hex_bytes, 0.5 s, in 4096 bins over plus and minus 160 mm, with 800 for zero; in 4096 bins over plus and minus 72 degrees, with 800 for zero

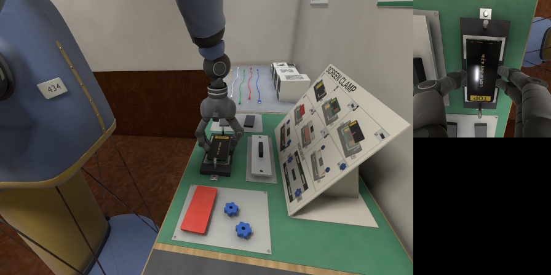R 18 400 591, -1 100 -1, -98 0 19, 63, tips 0 -44 176, 15 42 178, -15 42 178. Camera 445, -3 53 85, 100 6 0

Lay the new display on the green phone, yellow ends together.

8008008008008008008288007AB80280085C80180085C801
